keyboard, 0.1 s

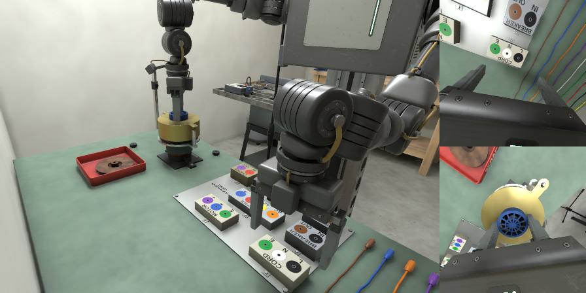R -122 235 789, 0 100 0, 0 0 100, 58. L 118 293 318, 0 100 0, 74 0 -67, 110. Base. Camera 1253, 1 40 92, 100 -3 0

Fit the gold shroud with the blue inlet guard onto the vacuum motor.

R> f3 x6
